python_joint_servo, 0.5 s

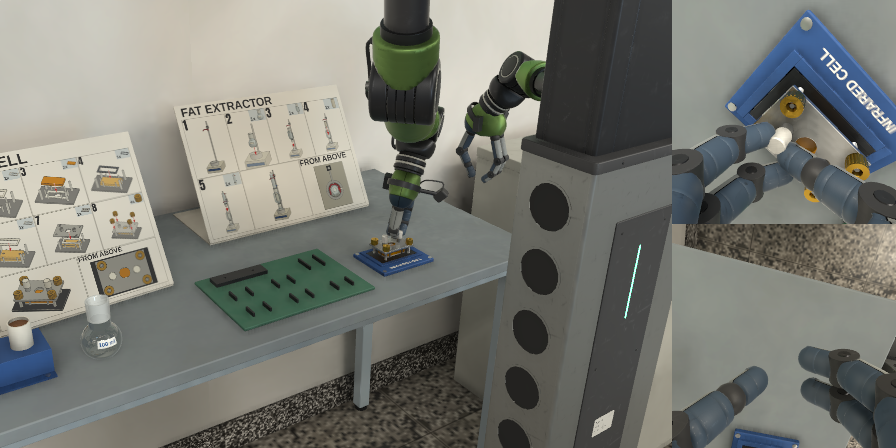R joints 21 -18 105 29 -58 131, 391 -290 139, 0 0 -100, -95 -33 0, 20, tips 0 -19 146, 12 18 147, -12 18 147. L joints -47 10 63 -9 -99 0, 384 -54 56, 26 -9 -96, -59 77 -23, 0, tips 0 4 143, 12 -14 148, -12 0 143. Torso joints 803. Base. Camera -678 854 681, 75 -53 -40, -57 -82 2
right.servo_j([0.358, -0.315, 1.839, 0.504, -1.011, 2.294])
right.gripper.move(0.020)
right.move_thumb(0.000, -0.019, 0.146)
right.move_index(0.012, 0.018, 0.147)
right.move_middle(-0.012, 0.018, 0.147)
left.servo_j([-0.824, 0.181, 1.096, -0.161, -1.731, -0.006])
left.gripper.move(0.000)
left.move_thumb(0.000, 0.004, 0.143)
left.move_index(0.012, -0.014, 0.148)
left.move_middle(-0.012, 0.000, 0.143)
torso.move(0.803)
base.move(0.000, 0.000, 0.000)

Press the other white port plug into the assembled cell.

right.servo_j([0.357, -0.315, 1.839, 0.503, -1.011, 2.295])
left.servo_j([-0.822, 0.182, 1.077, -0.164, -1.721, -0.003])
left.move_thumb(0.000, -0.012, 0.133)
left.move_index(0.012, 0.010, 0.137)
left.move_middle(-0.012, 0.009, 0.138)
